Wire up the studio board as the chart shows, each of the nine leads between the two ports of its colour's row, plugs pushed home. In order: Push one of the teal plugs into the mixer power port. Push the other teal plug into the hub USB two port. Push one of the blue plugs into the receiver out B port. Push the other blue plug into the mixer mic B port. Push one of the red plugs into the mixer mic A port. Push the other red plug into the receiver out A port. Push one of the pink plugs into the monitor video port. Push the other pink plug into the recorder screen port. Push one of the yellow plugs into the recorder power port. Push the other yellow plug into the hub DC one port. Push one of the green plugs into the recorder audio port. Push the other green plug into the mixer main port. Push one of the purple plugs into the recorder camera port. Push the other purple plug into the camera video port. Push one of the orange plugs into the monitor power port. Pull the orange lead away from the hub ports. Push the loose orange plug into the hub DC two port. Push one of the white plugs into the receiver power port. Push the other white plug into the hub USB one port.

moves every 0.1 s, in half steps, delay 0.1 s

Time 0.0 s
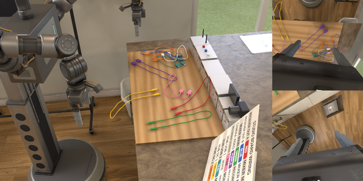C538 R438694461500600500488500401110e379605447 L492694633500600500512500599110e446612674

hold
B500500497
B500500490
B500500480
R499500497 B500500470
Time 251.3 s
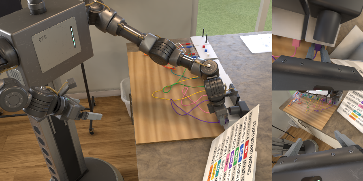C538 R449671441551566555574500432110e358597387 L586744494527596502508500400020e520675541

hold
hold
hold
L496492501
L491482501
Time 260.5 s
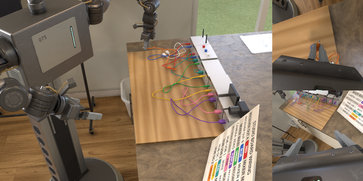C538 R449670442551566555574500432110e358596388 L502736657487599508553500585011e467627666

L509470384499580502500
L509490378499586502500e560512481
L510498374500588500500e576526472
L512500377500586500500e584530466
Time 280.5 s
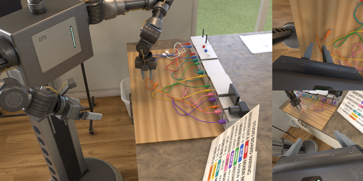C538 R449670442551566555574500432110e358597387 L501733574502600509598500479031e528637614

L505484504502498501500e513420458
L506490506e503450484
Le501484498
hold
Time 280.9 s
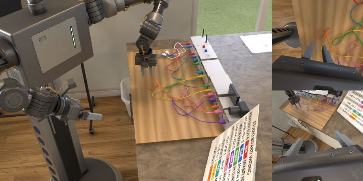C538 R449671441551566555574500432110e358597387 L502730574502600509598500480031e529626609

L501500503
hold
hold
L505500504501508498497e495510513
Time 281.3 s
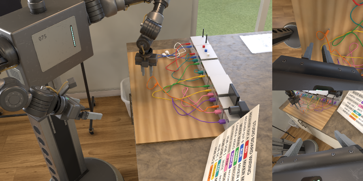C538 R449671442551566555574500432110e358597387 L502730574502600509598500480031e529626609

L513500511501518498500e487520536
L529502525503536499500e476534562
L544504537503550499500e463538580
L550506545505556498500e457532580
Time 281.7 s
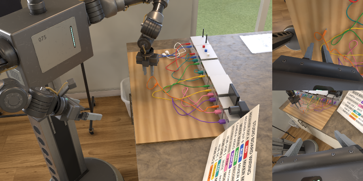C538 R449670441551566555574500432110e358596387 L506730577504599510593500462028e524631620

L549506541503556497500e458528572
L539502529503544497500e467518552
L526500518503530499500
L512500508
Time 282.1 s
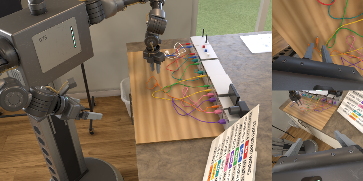C538 R449670442551566555574500432110e358597387 L515731585509599509574500433028e517636632

L506500502501504498500
L500500500
hold
hold
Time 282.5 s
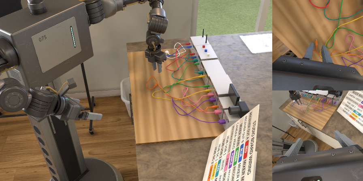C538 R449671441551566555574500432110e358597387 L516731585510599510572500430028e517636632

hold
L498510499500494500500
L496520499500486500500
L496536499500482500500
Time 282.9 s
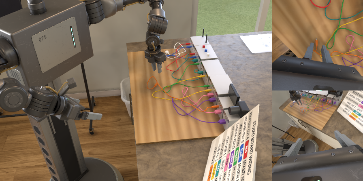C538 R449671441551566555574500432110e358597387 L516733585509599510575500434028e518636631

L496552499500484500500
L496566499500490500500e509538486
L498574499500494500500
L499568502
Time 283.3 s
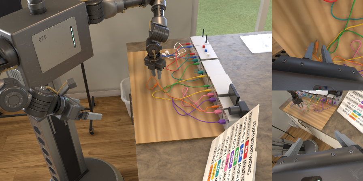C538 R449671441551566555574500432110e358597387 L515746585508599511580500440028e520643627

L500554500e503530491
L498534499498500499500
L498518499
L494506492
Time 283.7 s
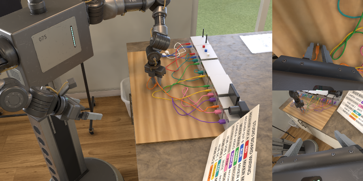C538 R449671441551566555574500432110e358597387 L515754585508599511580500441028e521647625

L488502485
hold
L496500494
L499500497500500500494
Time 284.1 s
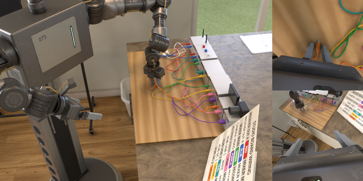C538 R449671441551566555574500432110e358597387 L514755583508599511580500441028e522648623

L500500500
hold
hold
L500500500500500500494
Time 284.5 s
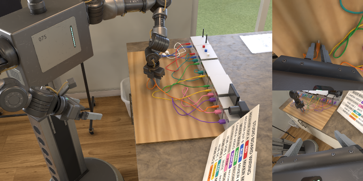C538 R449671441551566555574500432110e358597387 L514755583508599511580500440022e522648623

hold
L500500500500500500495
hold
L500500500500500500496
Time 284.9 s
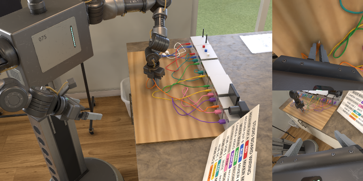C538 R449671441551566555574500432110e358597387 L514755583508599511580500440012e522648623

hold
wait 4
L504494506
L509488512
L512482519
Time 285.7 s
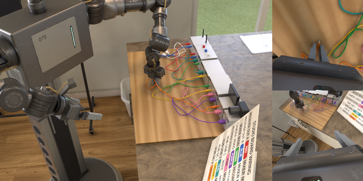C538 R449671441551566555574500432110e358597387 L515753584508599511580500440011e521647624

L515478524
L518474528
L519470526
L517470523
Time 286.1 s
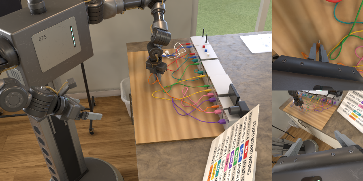C538 R449671441551566555574500432110e358597387 L518748589508599511580500440011e517644632

L514472520
L509472512
L505468504
L511456498500506500500
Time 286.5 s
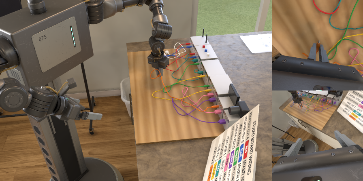C538 R449671441551566555574500432110e358597387 L520742592508599511580500440011e513641636

L527446490500512500500
L553454481502526501500
L580472471503540499500
L610488460501554498500
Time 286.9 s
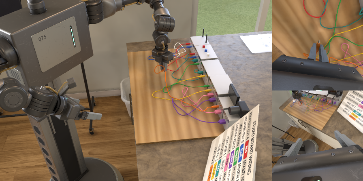C538 R449670442551566555574500432110e358597387 L530733588510599509569500427011e514639635

L629498454501564498500e538490454
L634500452501568498500
L629500454501564496500
L609504462499554496500
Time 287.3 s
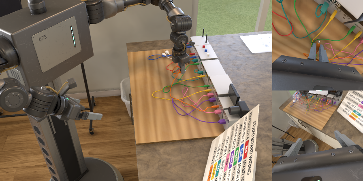C538 R450671441551566555574500432110e358597387 L557733579513599505529501404011e522638624

L587510471499542497500
L563524484499526497500
L544536494501514498500
L532544501
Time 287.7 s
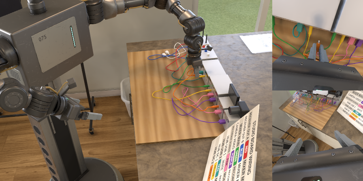C538 R449671441551566555574500432110e358597387 L571737575515599501508500400011e527640615

L523542502
L516532502
L510520501
hold
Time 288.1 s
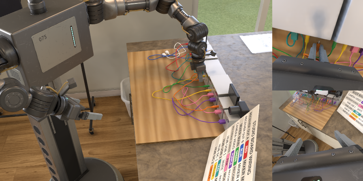C538 R449671441551566555574500432110e358597387 L575744575515599501508500400011e528643611

L500502500
hold
hold
L500500500499500497490
L500502500499500496500
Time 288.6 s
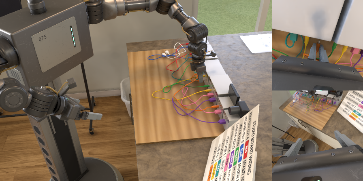C538 R449671441551566555574500432110e358597387 L575745575516599501508500400011e528643612

L500502500500500494500
L504502501
L506500500
L510500501
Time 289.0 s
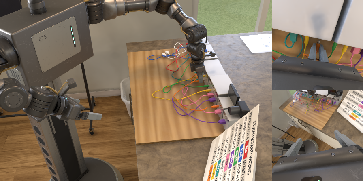C538 R449671441551566555574500432110e358597387 L576745575519598501508500400011e528644612

L511500500
L511500500
L510500501
L512500502
